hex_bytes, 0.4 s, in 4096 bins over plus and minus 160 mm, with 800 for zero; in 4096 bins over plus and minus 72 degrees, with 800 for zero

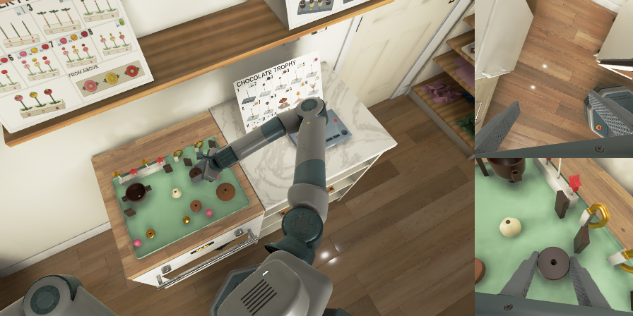R -200 1168 522, -58 81 10, 16 0 99, 57. L -661 992 -234, 0 100 0, 52 0 85, 128. Base. Camera 2063, -1 89 46, 100 2 0

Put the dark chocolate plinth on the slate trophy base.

8017FF8068007FE7FF9DF800800800800800800000800800800
